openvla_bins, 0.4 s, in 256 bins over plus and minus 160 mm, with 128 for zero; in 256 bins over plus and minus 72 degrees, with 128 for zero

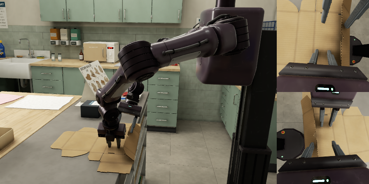R -66 175 1140, -25 95 -20, -97 -24 7, 61. L -107 234 1062, 3 77 64, 99 5 -11, 30. Base. Camera 517, 2 -97 -26

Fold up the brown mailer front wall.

125 133 130 128 128 128 139 128 128 128 128 128 128 70 128 128 128
